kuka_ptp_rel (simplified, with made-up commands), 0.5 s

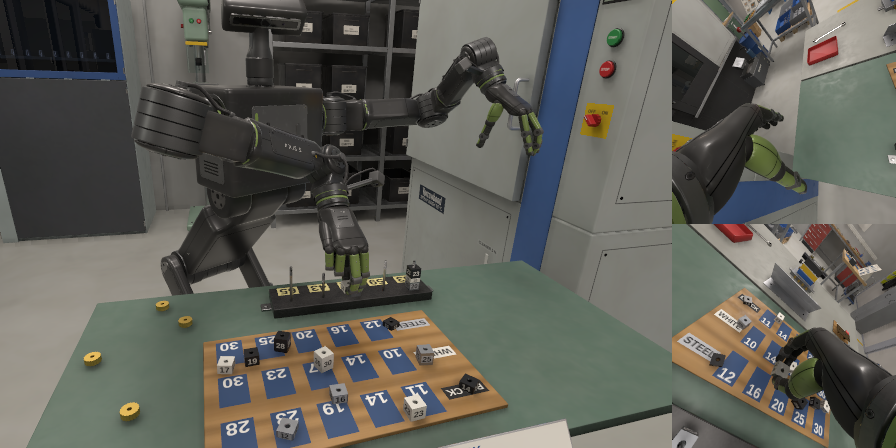R joints 100 31 -112 123 55 -90 122, 441 -118 123, 1 0 -100, 90 -43 1, 19, tips 15 30 124, 24 64 125, 7 64 125, -10 41 57, -22 42 52. L joints 93 65 -63 103 76 -90 35, 501 330 335, 0 0 -100, -100 0 0, 96, tips 15 12 123, 21 -106 124, 4 -106 125, -13 -107 122, -28 -104 102. Torso joints 350. Base. Camera 880 -625 480, -65 68 -34, 72 69 3

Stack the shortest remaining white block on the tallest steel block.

R: PTP_REL {A1 1.12, A2 -20.54, A3 5.30, A4 -0.66, A5 12.91, A6 -11.12, A7 19.64}
R: GRIP(4.5)
L: PTP_REL {A1 -0.13, A2 0.06, A3 -0.05, A4 0.17, A5 -0.08, A6 0.13, A7 0.11}
SET_torso({t1 1.3})
